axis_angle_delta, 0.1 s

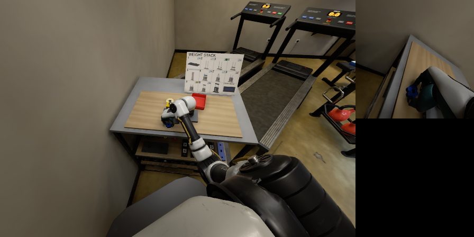R 490 -206 909, 0 0 -100, 74 67 0, 15, tips 15 26 124, 15 67 125, 6 44 70, -10 40 62, -21 39 56. Base. Head -28 49. Camera 64 -40 1506, 57 -31 -76, -47 -88 0

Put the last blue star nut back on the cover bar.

position: 0.0 0.0 1.2; rotation: 0.06 0.04 -1.00 1.0; gripper: 0.0; thumb: 0.1 1.4 -0.3; index: 0.2 -1.4 -0.3; middle: 0.0 0.0 -0.3; ring: 0.0 0.0 -0.3; little: 0.0 0.0 -0.2
base: 0.0 0.0 0.0
